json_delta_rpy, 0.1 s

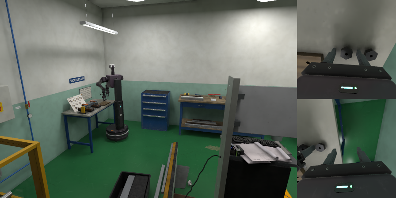R 581 -154 79, 0 0 -100, 50 -86 0, 65. L 485 7 18, 0 0 -100, 51 -86 0, 65. Base. Camera -3001 1994 1052, 68 -69 -25, -71 -70 0

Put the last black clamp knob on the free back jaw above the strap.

{"left": {"grip": 0.23}}
